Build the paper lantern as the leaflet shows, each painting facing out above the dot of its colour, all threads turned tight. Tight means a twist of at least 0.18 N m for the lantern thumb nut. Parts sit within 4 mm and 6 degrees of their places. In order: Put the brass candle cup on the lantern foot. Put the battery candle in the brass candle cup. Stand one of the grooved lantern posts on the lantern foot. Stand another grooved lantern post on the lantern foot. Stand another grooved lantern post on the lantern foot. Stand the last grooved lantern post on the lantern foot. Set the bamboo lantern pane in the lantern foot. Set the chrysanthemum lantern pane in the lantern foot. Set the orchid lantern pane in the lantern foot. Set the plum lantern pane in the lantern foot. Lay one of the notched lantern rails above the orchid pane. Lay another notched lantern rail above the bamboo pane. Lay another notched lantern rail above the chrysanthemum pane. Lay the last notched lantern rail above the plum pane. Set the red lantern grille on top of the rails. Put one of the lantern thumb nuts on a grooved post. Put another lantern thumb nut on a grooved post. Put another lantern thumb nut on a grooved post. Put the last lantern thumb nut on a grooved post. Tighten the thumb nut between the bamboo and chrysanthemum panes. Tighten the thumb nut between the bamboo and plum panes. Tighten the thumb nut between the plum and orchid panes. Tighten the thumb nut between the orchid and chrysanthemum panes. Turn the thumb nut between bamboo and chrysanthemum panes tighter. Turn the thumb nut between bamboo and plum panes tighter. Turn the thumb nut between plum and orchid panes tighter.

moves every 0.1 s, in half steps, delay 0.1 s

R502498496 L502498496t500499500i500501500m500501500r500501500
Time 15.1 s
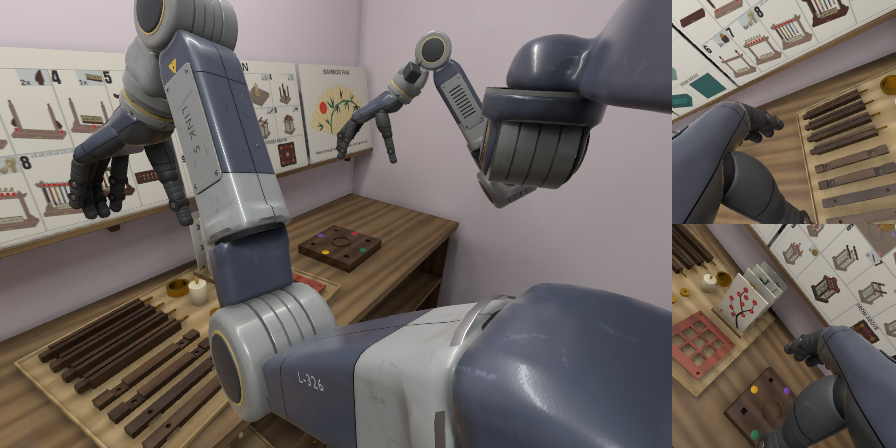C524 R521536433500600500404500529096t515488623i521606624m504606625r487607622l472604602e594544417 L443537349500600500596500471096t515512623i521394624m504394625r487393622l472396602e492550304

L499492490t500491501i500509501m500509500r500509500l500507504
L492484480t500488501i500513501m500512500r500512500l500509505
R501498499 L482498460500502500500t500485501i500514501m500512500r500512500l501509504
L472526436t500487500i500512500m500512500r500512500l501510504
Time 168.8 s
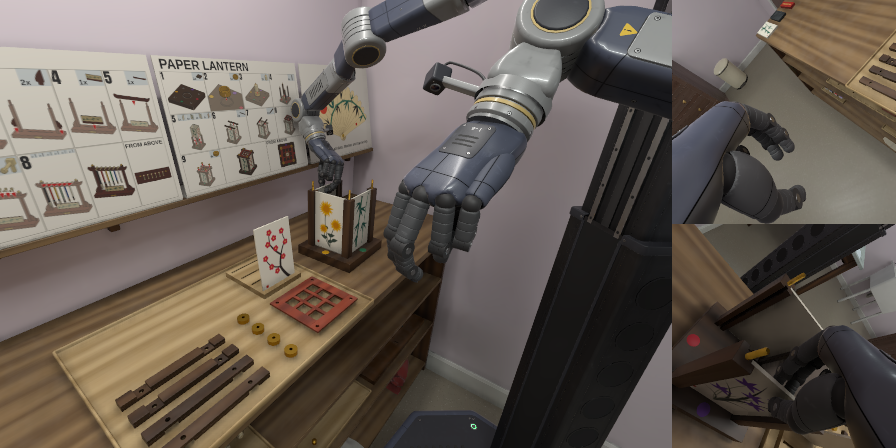C524 R498573483484597480582502443007t514535625i522557625m504558624r490540567l479539560e518478456 L528538324500600500580500559034t515478625i523429625m506429625r490460566l479461560e612511297

Ri502503501m501503501
hold
Ri501501500m501501500
hold
R504494499i500501500e496490501
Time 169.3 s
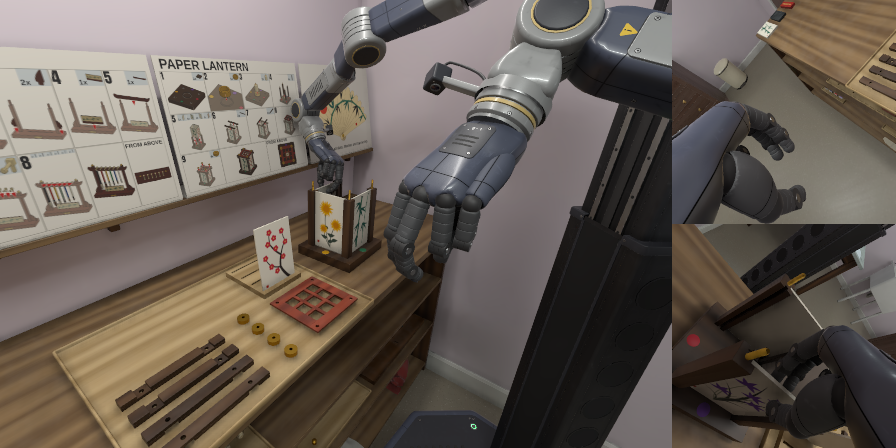C524 R498573483484597480582502443015t515531625i524562626m506562625r490540567l479539560e518478456 L528538324500600500580500559034t515478625i523429625m506429625r490460566l479461560e612511297

R503470497
R502448496501496501500
R499448487501482504500
R500460479501470504500
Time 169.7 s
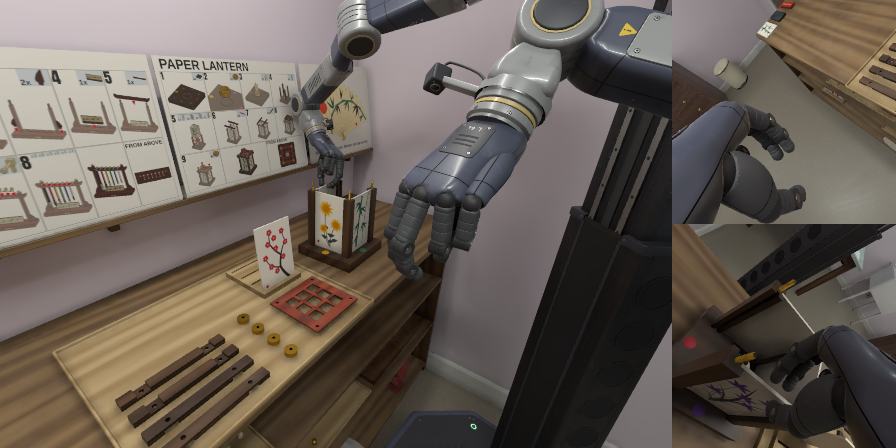C524 R498567483484597480583502444016t515531625i524562625m506562625r490540567l479539560e514472453 L528538324500600499580500559034t515478625i523429625m506429625r490460566l479461560e612511297

R498474474501464504500
R497484476501462504500e485486451
R497488479501462504500e489488453
R498490477501464504500e492492450
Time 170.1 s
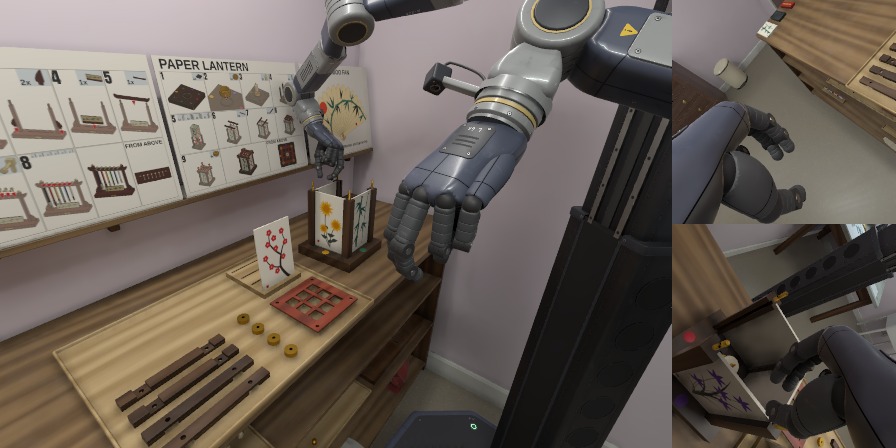C524 R497561478486596477594506466016t515531625i524562626m506562625r490540567l479539560e509467441 L528538324500600500580500559034t515478625i523429625m506429625r490460566l479461560e612511297

R498490477503464503500e494494449
R497490476503462503500e497494446
R497490476501462504500e500494443
R498490474501464504500e500492446
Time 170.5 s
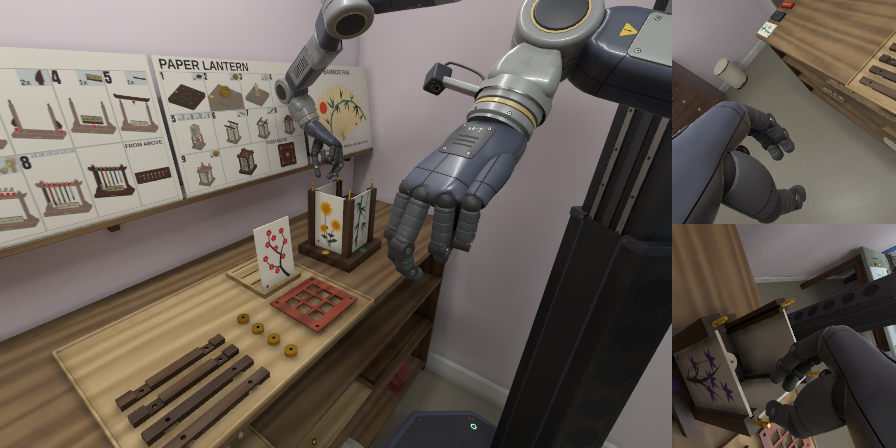C524 R496559473490596475599509494016t515531625i524562626m506562625r490540567l479539560e507466429 L528538324500600500581500559034t515478625i523429625m506429625r490460566l479461560e612510297

R498490477503464506500
R498490477503464506500
R498490477501462504500
R497490476501462504500
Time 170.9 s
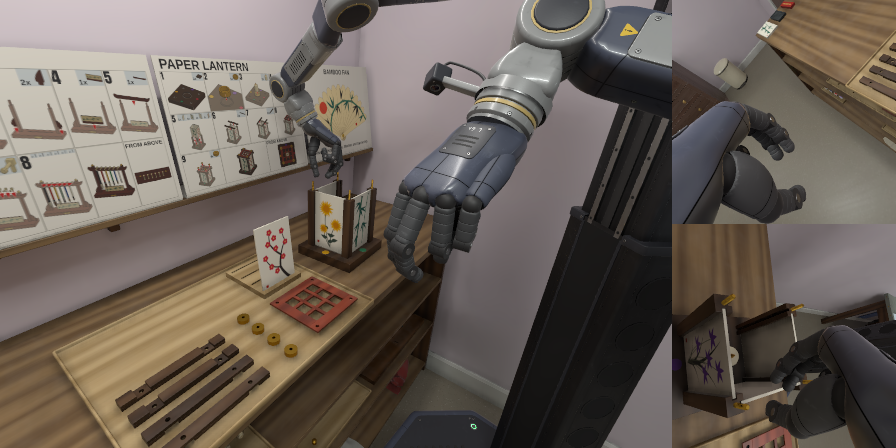C524 R496557468493596474597513522016t515531625i524562626m506562625r490540567l479539560e508464417 L528538324500600500580500559034t515478625i523429625m506429625r490460566l479461560e612511297

R497490476501464504500e512490448
R498490477501464504500e514486450
R498490477503464506500e513492452
R498490477503464506500e519494447
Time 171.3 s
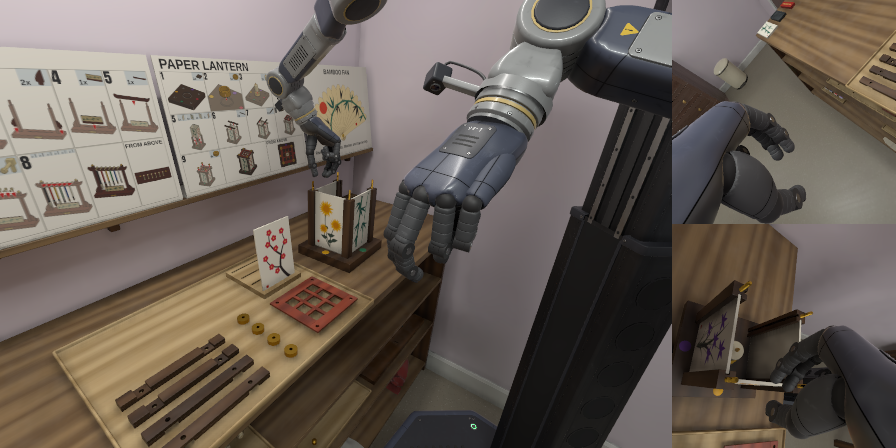C524 R495555463497596473586516549016t515531625i524562626m506562625r490540567l479539560e510462405 L528538324500600500580500559034t515478625i523429625m506429625r490460566l479461560e612510297

R497490476501462504500e519494453
R497490479501466504500e519492458
R499494487503480503500e511498476
hold
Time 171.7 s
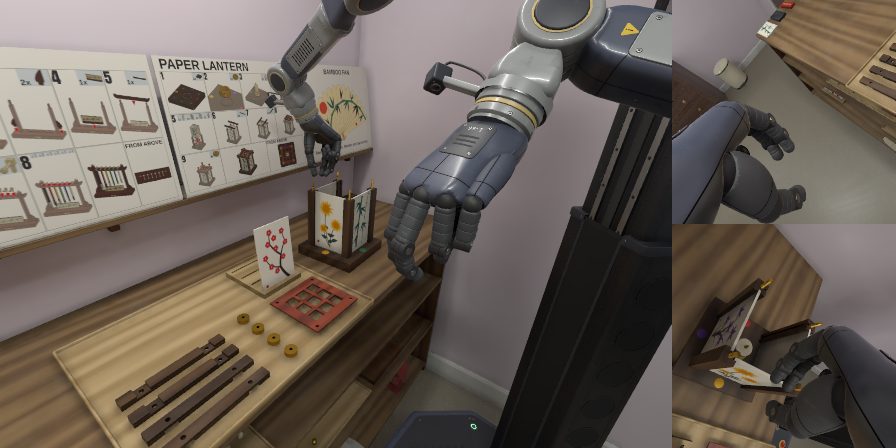C524 R494553458501597474569518570016t515531625i524562626m506562625r490540567l479539560e514460394 L528538324500600500580500559034t515478625i523429625m506429625r490460566l479461560e612510297

R503500500500498500500
hold
hold
R500496492500486503500
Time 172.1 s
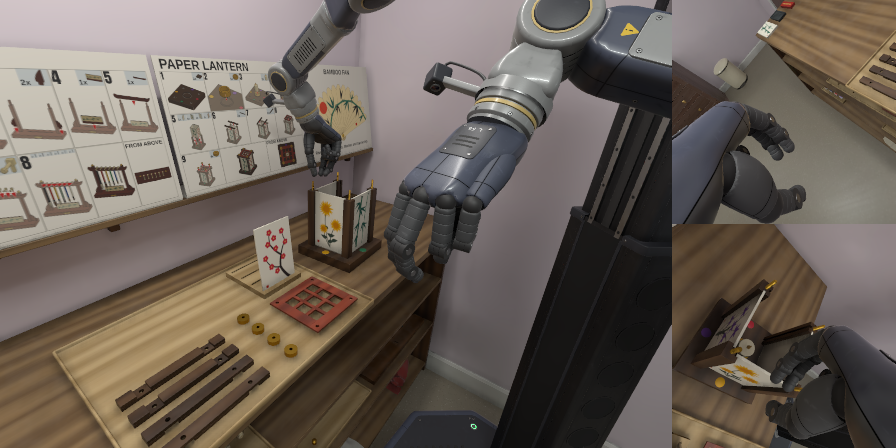C524 R494553457501597475566518573016t515531625i524562626m506562625r490540567l479539560e515460393 L528538324500600500580500559034t515478625i523429625m506429625r490460566l479461560e612510297

R498494480501470504500
R498492474501462504500
R500492476501462504500e523490463
R498494477503464506500e521488467
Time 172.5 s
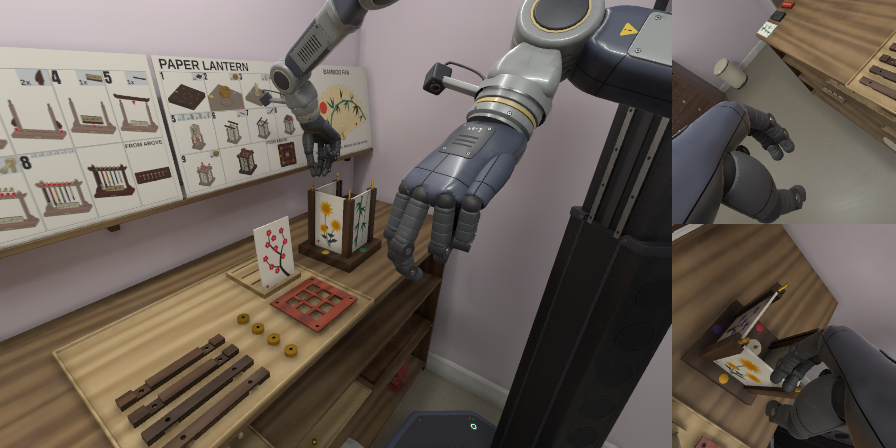C524 R493552454504597475551519584016t515531625i524562626m506562625r490540567l479539560e519460387 L528538324500600500580500559034t515478625i523429625m506429625r490460566l479461560e612510297

R497496479503464506500e524490467
R497496479501462504500e526488466
R498496477501462504500e524490470
R500494476503464506500e525490471
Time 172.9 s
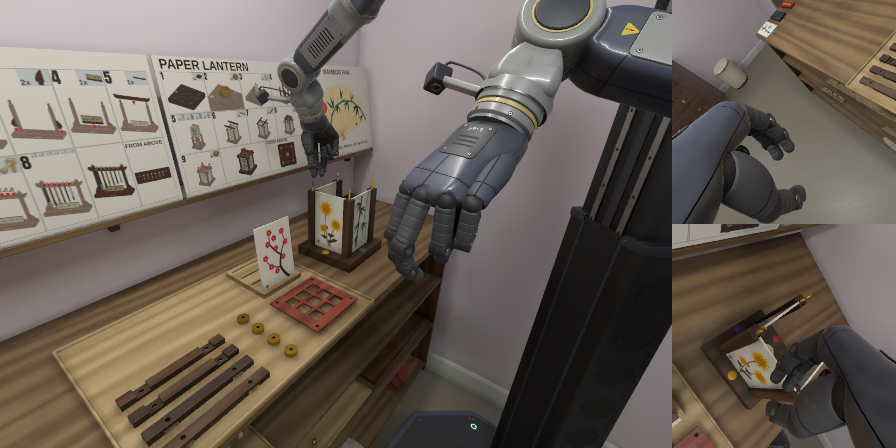C524 R492551449507597478525519595016t515531625i524562626m506562625r490540567l479539560e524457379 L528538324500600500580500559034t515478625i523429625m506429625r490460566l479461560e612511297

R498494477503464506500e525484471
R498496477501464504500
R498494477501464504500
R498494477501462504500
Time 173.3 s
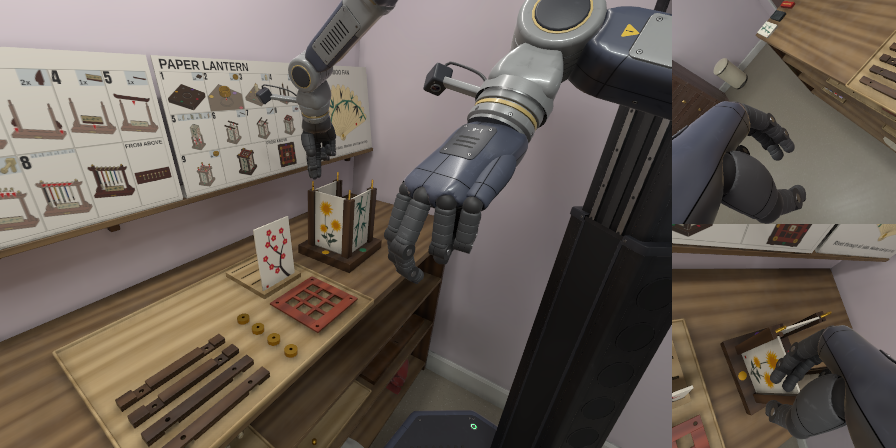C524 R492550443509598482497519598016t515531625i524562626m506562625r490540567l479539560e529454373 L528538324500600500580500559034t515478625i523429625m506429625r490460566l479461560e612511297

R500496479503462506500e512476489
R498496477501464507500 Le500498500
R498496477500464506500e507478493
R500496479501464504500e516496488
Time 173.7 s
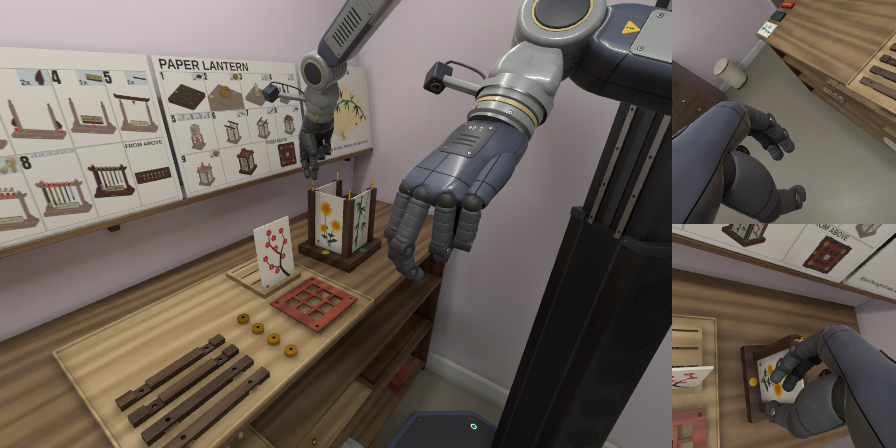C524 R491549438510598486468517593016t515531625i524562626m506562625r490540567l479539560e532448370 L528538324500600500580500559034t515478625i523429625m506429625r490460566l479461560e612510297

R500494479503464506500e528508480 Le500502503
R500496479503462506500e538526473
R498494477501462504500e541532473
R498494477501464504500
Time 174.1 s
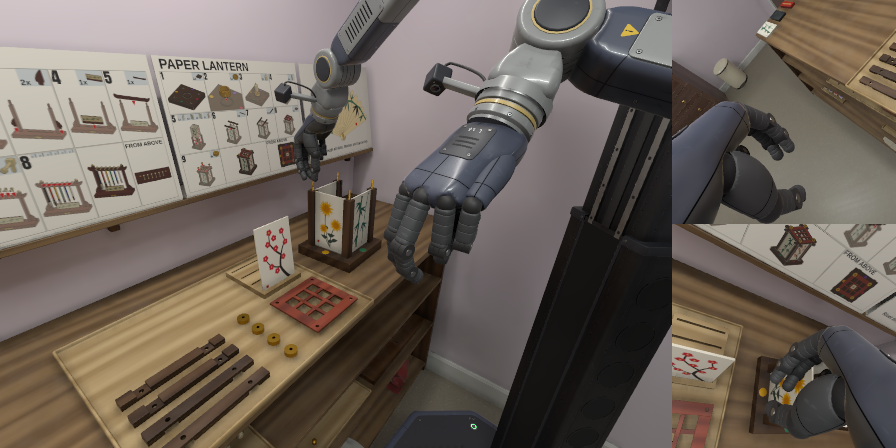C524 R490549434509599490443514581016t515531625i524562626m506562625r490540567l479539560e538450366 L528538324500600500581500559034t515478625i523429625m506429625r490460566l479461560e612511297

R498496480501466504500
R501496486500474503500
R501498489500480503500
hold
